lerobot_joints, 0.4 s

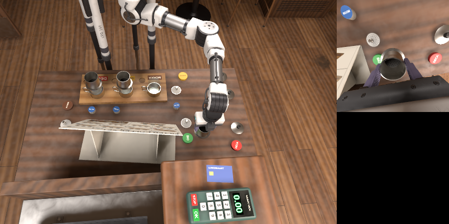R joints -41 93 85 76 -91 -95 -10, 853 32 99, 2 0 -100, 42 91 1, 60. Torso joints 634. Base. Camera 1060 -339 973, -36 28 -89, 49 87 7
{"j1.pos": -40.8, "j2.pos": 92.9, "j3.pos": 85.0, "j4.pos": 75.7, "j5.pos": -90.8, "j6.pos": -94.6, "j7.pos": -10.1, "grip.pos": 54, "t1.pos": 634.1, "forward.pos": 0.0, "left.pos": 0.0, "turn_left.pos": 0.0}

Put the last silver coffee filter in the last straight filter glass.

{"j1.pos": -51.5, "j2.pos": 94.3, "j3.pos": 81.0, "j4.pos": 102.3, "j5.pos": -95.8, "j6.pos": -97.4, "j7.pos": -26.6, "grip.pos": 50, "t1.pos": 638.4, "forward.pos": -0.1, "left.pos": 0.0, "turn_left.pos": 0.0}
